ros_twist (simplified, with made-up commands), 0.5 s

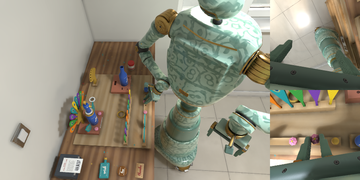R 207 -222 72, 44 -34 -83, -61 -79 0, 22. L 291 289 386, 0 0 -100, 0 -100 0, 110. Base. Camera 709 254 1126, -39 -45 -80, -71 70 -5

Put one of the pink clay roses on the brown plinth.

right_twist: {linear: {x: -0.067, y: -0.195, z: 0.026}, angular: {x: 0.00, y: 0.00, z: 0.00}}
right_gripper: {position: 0.019}
left_twist: {linear: {x: 0.000, y: 0.000, z: 0.000}, angular: {x: 0.00, y: 0.00, z: 0.00}}
left_gripper: {position: 0.110}
cmd_vel: {linear: {x: 0.000, y: 0.000}, angular: {z: 0.000}}
